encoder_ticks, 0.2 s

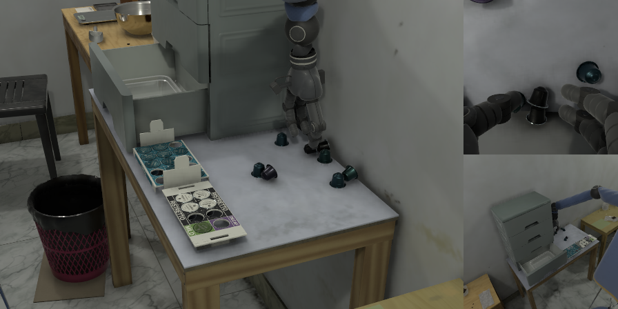R joints 83 24 -108 66 -63 -2 48, 950 -181 41, 11 1 -99, 8 100 2, 50, tips 0 -37 177, 15 35 178, -15 36 178. Torso joints 789. Base. Camera 224 -1342 695, 37 81 -46, 91 -42 0
2988,2316,820,2797,1329,2023,2597,50,0,-37,177,15,35,178,-15,36,178,789,0,0,2048

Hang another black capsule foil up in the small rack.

2986,2316,820,2798,1332,2019,2597,50,0,-36,176,15,36,178,-15,36,178,789,0,0,2048
